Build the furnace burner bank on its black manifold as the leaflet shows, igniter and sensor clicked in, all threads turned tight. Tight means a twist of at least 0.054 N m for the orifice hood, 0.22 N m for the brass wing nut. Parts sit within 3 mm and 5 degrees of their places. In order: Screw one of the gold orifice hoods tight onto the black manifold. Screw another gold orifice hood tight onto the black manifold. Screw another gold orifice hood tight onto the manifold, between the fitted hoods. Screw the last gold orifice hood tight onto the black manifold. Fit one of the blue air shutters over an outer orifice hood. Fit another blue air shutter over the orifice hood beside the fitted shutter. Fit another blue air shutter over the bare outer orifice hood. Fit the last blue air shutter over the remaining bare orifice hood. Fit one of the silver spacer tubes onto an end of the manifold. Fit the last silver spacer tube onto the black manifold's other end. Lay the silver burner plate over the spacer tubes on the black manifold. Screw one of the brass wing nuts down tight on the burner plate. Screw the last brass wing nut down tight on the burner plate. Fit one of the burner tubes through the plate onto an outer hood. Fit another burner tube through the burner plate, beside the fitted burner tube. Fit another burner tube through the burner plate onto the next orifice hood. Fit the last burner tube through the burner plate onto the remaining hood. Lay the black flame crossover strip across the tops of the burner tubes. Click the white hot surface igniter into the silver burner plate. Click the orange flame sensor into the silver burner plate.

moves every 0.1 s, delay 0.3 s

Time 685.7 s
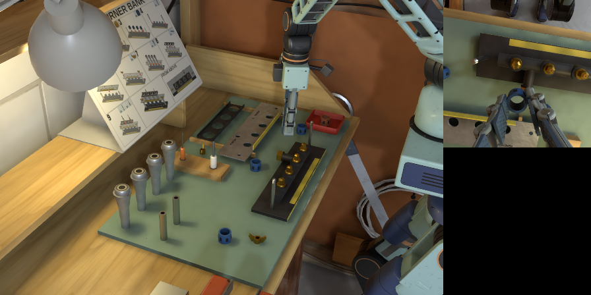C531 R553674567498600501505501400028e572551499

R504505499e499501502
Re500501500
hold
hold
hold
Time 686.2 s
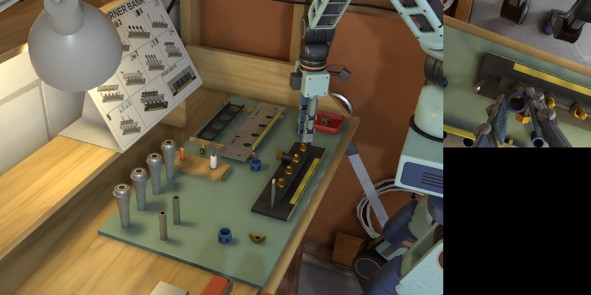C531 R562678565500600501519501402028e576547502

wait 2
R500507500
R500513500
R500514500
R500512500
R500510500
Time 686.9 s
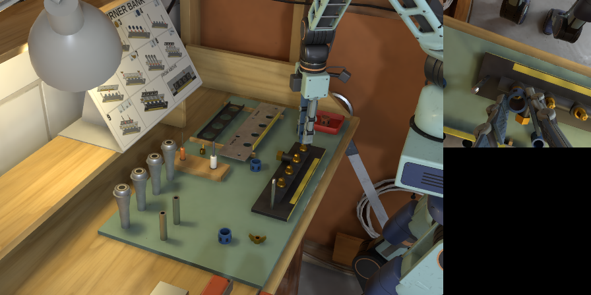C531 R562680564500600501519501402028e575548502

R500508500
hold
R500501500
hold
hold
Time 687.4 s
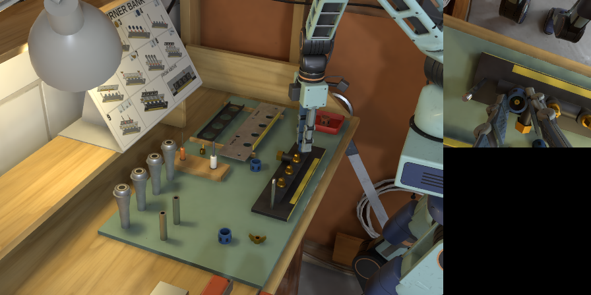C531 R562685565500600501519501402028e571551505

R500501500500500500513
hold
hold
hold
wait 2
R498487499
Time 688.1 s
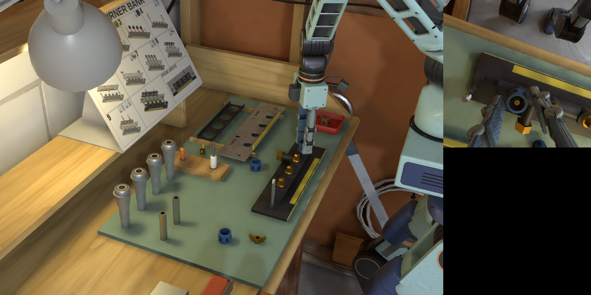C531 R562686565500600501519501402041e571551505

R494475498500502500500
R480471495500507500500e512496478
R464475492500511500500e503506474
R453488489500514500500e491517476
R448502488500516500500
R451515488500515500500
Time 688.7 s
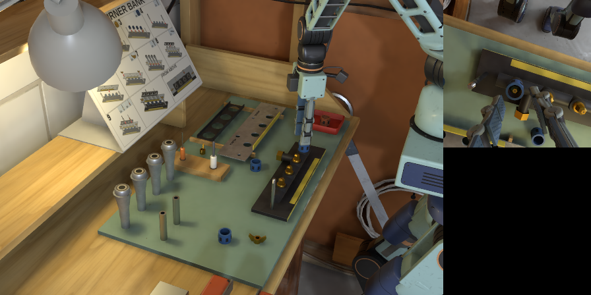C531 R558677563500600501514501401041e576548500

R459522490500512501500
R473524493499508501500
R487521497499504501500
R496512499
hold
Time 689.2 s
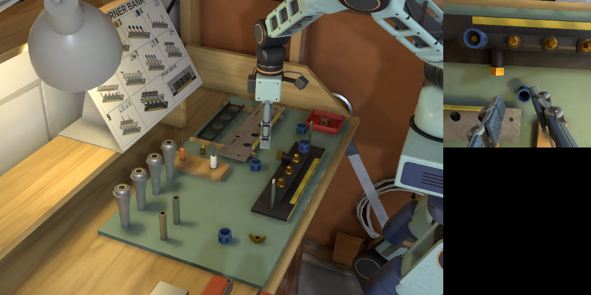C531 R533679557500600501488501401041e567561491

R500500500
hold
R500502500
R500508500
R500516500
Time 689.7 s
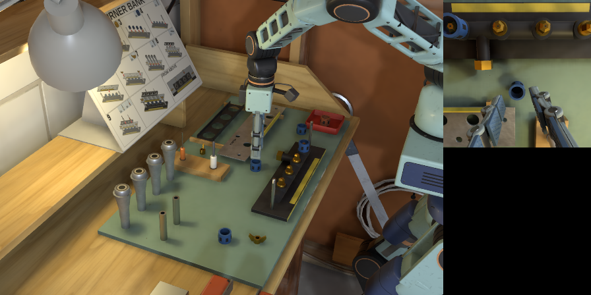C531 R530685556500600500485500401041e564565491

R500520500
R500520500e492513501
R500515500
R500511500
hold
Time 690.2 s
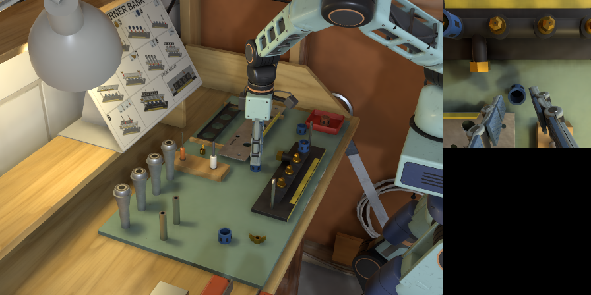C531 R530691556500600500485500401041e561568492

R500502500
hold
hold
R500500500500501500460
hold
hold
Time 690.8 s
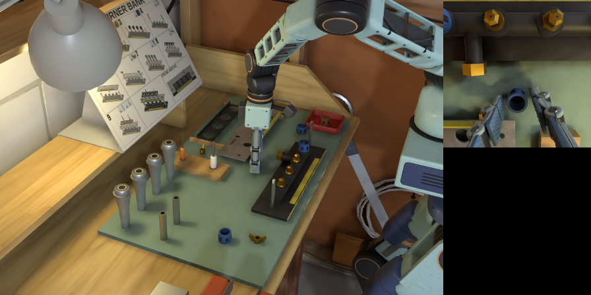C531 R530696556500600500485500401041e559571493

hold
hold
hold
R500498500
R502488499500499500500
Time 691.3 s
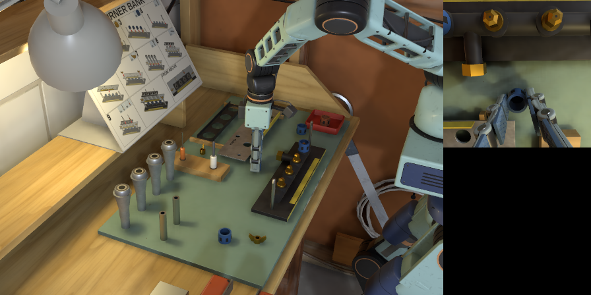C531 R530696556500600500484500401028e559571493

R507476498
R517465496500498500500
R526459494500497500500e529468488
R534458492500495499500
R539464491500495499500
